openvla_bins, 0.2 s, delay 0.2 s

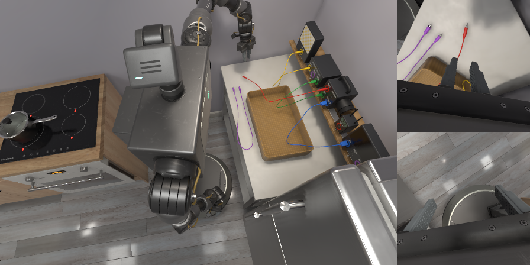R 53 488 1260, -23 71 67, -96 -26 -5, 110. L 302 -472 1298, 23 57 79, 77 -61 21, 24. Base. Camera 1968, -9 -42 -90

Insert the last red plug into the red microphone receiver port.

128 128 128 128 128 128 255 137 139 142 158 97 133 56 128 128 128
